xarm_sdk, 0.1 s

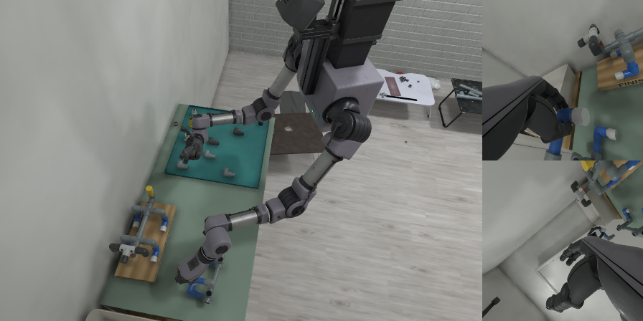R 566 -5 405, -1 44 90, 51 77 -37, 73, tips 15 3 125, 24 91 125, 5 90 125, -11 40 66, -27 38 59. L 651 439 205, 9 15 -99, -98 -19 -11, 26, tips 13 -27 123, 22 -66 126, 5 -71 127, -12 -43 55, -28 -41 50. Base. Camera 583 798 1428, -17 -55 -82, -97 25 3
right.set_servo_cartesian([565.7, -5.4, 405.0, -22.7, -13.7, -28.0])
right.set_gripper_position(644)
right.move_thumb(14.6, 2.8, 124.9)
right.move_index(24.5, 90.6, 125.2)
right.move_middle(5.0, 90.5, 125.1)
right.move_ring(-11.3, 39.8, 66.3)
right.move_little(-27.1, 37.9, 59.5)
left.set_servo_cartesian([650.9, 439.2, 205.4, -173.4, 7.3, -78.4])
left.set_gripper_position(232)
left.move_thumb(13.5, -27.3, 123.4)
left.move_index(22.2, -66.2, 126.4)
left.move_middle(5.0, -70.9, 127.1)
left.move_ring(-11.8, -43.0, 55.5)
left.move_little(-27.9, -40.8, 50.2)
base.move(0.0, 0.0, 0.0)

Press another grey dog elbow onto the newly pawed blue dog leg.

right.set_servo_cartesian([564.4, -6.0, 404.3, -22.7, -13.7, -28.0])
right.set_gripper_position(641)
right.move_thumb(14.8, 2.9, 124.9)
right.move_index(24.5, 90.2, 125.2)
right.move_middle(5.0, 90.4, 125.0)
right.move_ring(-11.4, 39.8, 66.4)
right.move_little(-27.4, 37.8, 59.6)
left.set_servo_cartesian([649.3, 438.5, 204.3, -173.5, 7.2, -78.4])
left.set_gripper_position(99)
left.move_thumb(15.7, -44.9, 118.3)
left.move_index(22.1, -58.7, 124.7)
left.move_middle(5.0, -60.8, 123.8)
left.move_ring(-11.6, -42.2, 56.2)
left.move_little(-27.7, -40.9, 50.1)
base.move(13.9, 9.7, -1.0)
